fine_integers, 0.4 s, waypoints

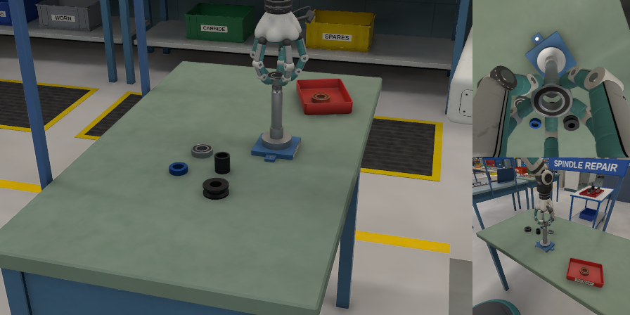R 571 -135 188, 0 0 -100, -14 99 0, 44, tips 0 -29 146, 29 -10 146, 18 25 146, -18 25 146, -28 -9 145. Base. Camera 91 1225 724, 35 -81 -46, -92 -39 -2
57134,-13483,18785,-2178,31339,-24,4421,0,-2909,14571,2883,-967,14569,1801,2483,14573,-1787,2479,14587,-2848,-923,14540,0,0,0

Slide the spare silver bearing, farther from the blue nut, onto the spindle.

57090,-13440,12789,-2176,31338,-7,2963,0,-615,13373,-127,237,12665,-7,-316,12670,4,-419,12584,-45,174,12844,14,-14,0
